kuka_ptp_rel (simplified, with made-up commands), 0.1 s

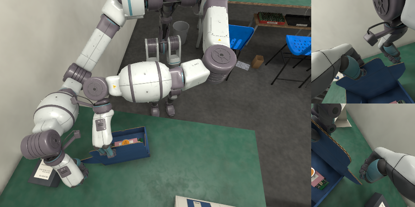R joints 55 44 -11 82 50 -91 -11, 748 -507 183, -23 -6 -97, 94 24 -24, 0, tips 21 50 153, 30 65 154, 6 63 154. L joints 101 -11 -89 79 34 -92 90, 702 -366 285, 22 2 -98, -98 -3 -22, 0, tips 21 -50 152, 28 -67 154, 6 -67 155. Torso joints 517. Base. Camera 897 -195 930, -50 6 -86, 15 99 -2

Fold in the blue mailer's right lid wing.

R: PTP_REL {A1 -0.64, A2 0.32, A3 0.35, A4 0.72, A5 0.26, A6 -0.10, A7 0.21}
R: GRIP(0.2)
L: PTP_REL {A1 -0.05, A2 -0.02, A3 -0.02, A4 -0.13, A5 -0.03, A6 0.10, A7 -0.04}
